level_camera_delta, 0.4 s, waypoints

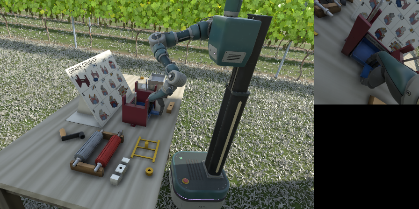R 32 518 853, 8 100 0, -97 8 21, 42, tips 15 19 124, 21 77 126, 4 77 125, -12 76 122, -28 73 109. Base. Camera 1325, 4 48 88, 100 -8 0

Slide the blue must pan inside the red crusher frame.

R501500499500500500486t500508499i500496500m500497500r500499500l500499500 B500500500
